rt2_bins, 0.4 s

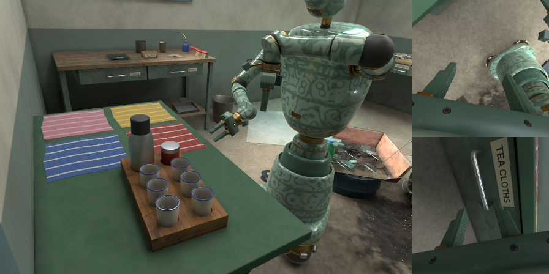R 516 -147 733, 88 1 -47, 47 -1 88, 44. L 473 108 974, -1 -1 -100, -71 -71 1, 76. Base. Camera 1130 803 1297, -46 -76 -45, -87 49 6

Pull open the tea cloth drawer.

0 166 136 110 128 129 127 153 128 128 128 128 128 128 79 128 128 128
